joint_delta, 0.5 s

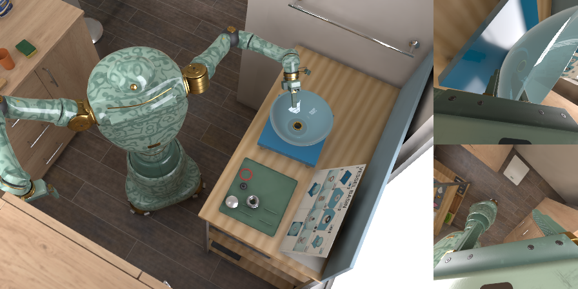R joints 15 132 -4 105 164 -103 40, 345 -452 374, 0 0 -100, 0 -100 0, 110. L joints 113 137 -102 96 -91 76 -167, 203 660 151, 66 -10 -75, 74 -12 66, 25. Torso joints 357. Base. Camera 971 -50 1808, -38 17 -91, 36 93 2

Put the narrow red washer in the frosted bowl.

R500500500499500500500500 L492495500505495497512523 B500500500
